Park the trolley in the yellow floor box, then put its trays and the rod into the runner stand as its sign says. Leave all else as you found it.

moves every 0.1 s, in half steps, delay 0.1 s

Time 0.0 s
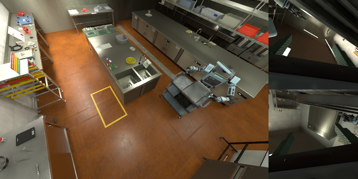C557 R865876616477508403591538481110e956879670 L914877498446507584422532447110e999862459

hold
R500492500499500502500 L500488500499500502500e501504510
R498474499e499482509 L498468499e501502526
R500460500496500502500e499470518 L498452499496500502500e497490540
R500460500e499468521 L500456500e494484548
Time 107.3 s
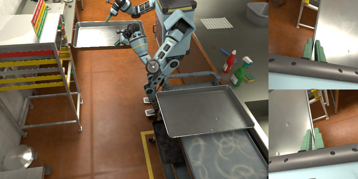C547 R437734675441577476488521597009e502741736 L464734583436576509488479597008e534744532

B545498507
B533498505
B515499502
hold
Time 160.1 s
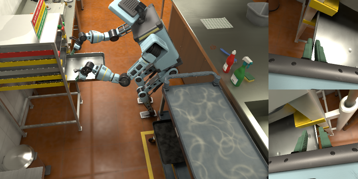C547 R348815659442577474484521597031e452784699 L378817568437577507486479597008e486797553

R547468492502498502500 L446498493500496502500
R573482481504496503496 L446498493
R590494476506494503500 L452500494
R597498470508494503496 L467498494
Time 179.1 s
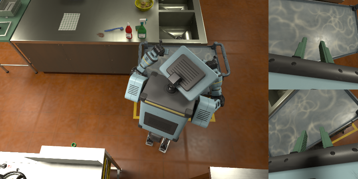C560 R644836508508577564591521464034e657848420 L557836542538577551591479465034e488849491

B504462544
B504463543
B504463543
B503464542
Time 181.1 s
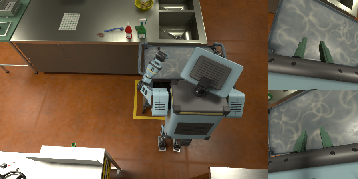C560 R643837527485577562598521497034e687848451 L551837530518577561598479498034e504849457

hold
R500528468 L496530470
R500558438498500500500 L494558438498502500500
R499570422 L491570424
R499564422498502500500 L491566426
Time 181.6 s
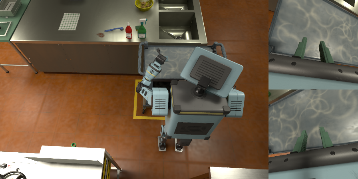C560 R643843521485577562598521497034e689853445 L550843523518578560598479498034e501854451

R499570424 L491570426498502500500
R497570428496500500500 L491570428
R497570430 L492570432
R498572432 L494574434
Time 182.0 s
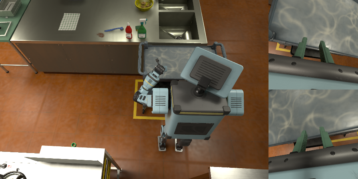C560 R643857505486578561598521496034e694862429 L548858507519578560598479497034e495863433

R500578442502502500500 L494578444
R499584452504502500500 L495584454504500500500
R500590464508502499500 L496592466508500501500
R500596474510504499500 L496596474510498501500
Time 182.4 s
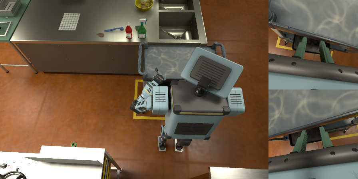C560 R643874492486577562598521496034e698867409 L547875495519577560598479497034e489868413

R501600482510504499500 L499598480512498499500
R499596486512502499500 L499596484512498499500
R499556490 L499558492
R500520496 L500520496
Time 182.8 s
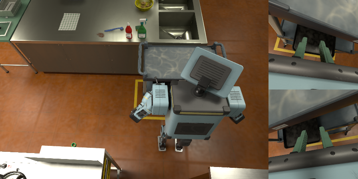C560 R643895487487572568598520496034e698869392 L546895490518572567598479496034e488870395

L500500502
hold
L500500500
hold
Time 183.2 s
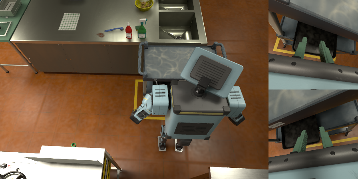C560 R642898487488572569598520497034e698869390 L547898490518572567598479496034e489870394

hold
R500498502
Re504498506
hold
hold
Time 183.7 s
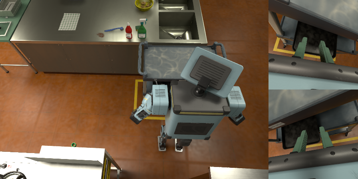C560 R642897487488572569598520496034e698869391 L546898490518572567598479496034e489870394

hold
R500504498 L500504498
R500516496498500500500e489514491 L500518496498500500500e504510494
R500532494e483528485 L500532494e511524489
R500542494496502500500e481540483 L500542494498500500500e515536487
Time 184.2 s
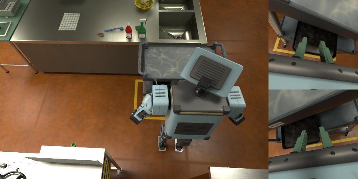C560 R642899487487572568598520496034e697870390 L546899490518572567598479496034e489871393

R500542498e481546485 L502542498500500500500e515542489
R502548500e479548483 L500550500500500500500e517546489
R500550502e481548483 L500550502e517548489
R500542502e485546489 L500542502e513546491
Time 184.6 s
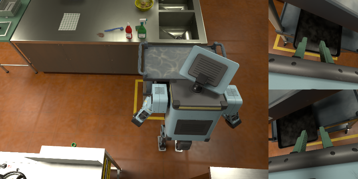C560 R642910485488574567598520495034e693879386 L546911488518574565598479496034e492879390

R500536502e488546493 L500536502e510544493
R500532502e490544495 L500532502e508544495
R500538502e490546493 L500536502e510544495
R500534502e490544493 L500536502e508544495
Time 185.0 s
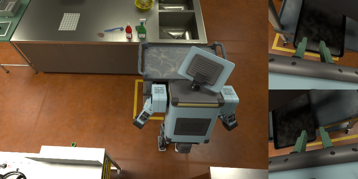C560 R642919485488573567598520495034e690890384 L547919488518573566598479496034e495889388

R500538502502500500500e490544493 L500538502502500500500e510544495
R500534502e492544495 L500534502e508544495
R500536502e490544495 L500536502e508544495
R500538502e488544493 L500538502e510544495
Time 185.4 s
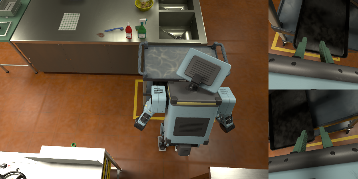C560 R642927486488573568598521496034e688899383 L547928489518573566598479496034e497899388

R500538502e488542493 L500538502e510542493
R502536502502500500500e490540493 L500538500502500500500e510540493
R500538502e488540493 L500538502e510540493
R500536502e488540495 L500536502e510540495
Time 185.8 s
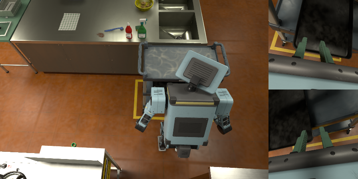C560 R643935486488572568598521496034e685908382 L547936489518572567598479496034e499908386

R500536502e488540495 L500536502e510540495
R500538502e486540493 L500538500e512540493
R500536502e481540491 L500536502e514540493
R500528502502500500500e484538493 L500528502502500500500e514538495
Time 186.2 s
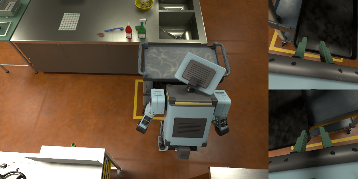C560 R643943486488572568598521496034e683917381 L546944489518572567598479496034e501917385

R500518502e484530495 L500518502e512530495
R500506502e486514495 Le512514497
hold
hold
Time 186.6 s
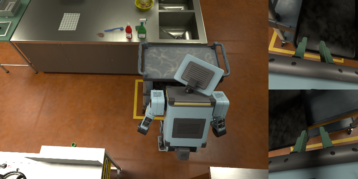C560 R643947487488571569598521496034e679923380 L547948490518571568598479496034e504923385

hold
hold
R482522537502500500500 L502520534502498500500
R465542574506500500500 L504538568506496500500
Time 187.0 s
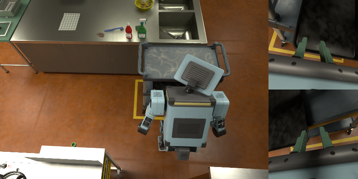C560 R642948488488571569598521496034e679923380 L547948491518571568598479496034e504923384

R458550591506500502500 L505546584506496500500
R460548587506498502500 L505544580506496500500
R466542588506498500500 L505538578
R470536590504500500500 L505532576504498500500
